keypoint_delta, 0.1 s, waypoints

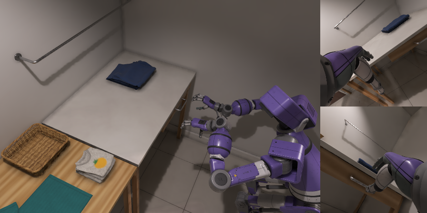R 322 1225 1331, -75 56 35, -51 -83 24, 63, tips 15 8 125, 21 86 126, 4 86 126, -13 86 122. L 249 1114 981, -27 95 15, 83 31 -46, 96, tips 15 12 123, 21 -106 124, 4 -106 126, -13 -106 122. Base. Camera 2032, 4 69 72, 100 -5 0

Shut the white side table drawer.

R520490491500503501495490503t500497500i500503500m500503500r500503500 L500500500497499502504502497t500500500i500500500m500500500r500501500 B500500500
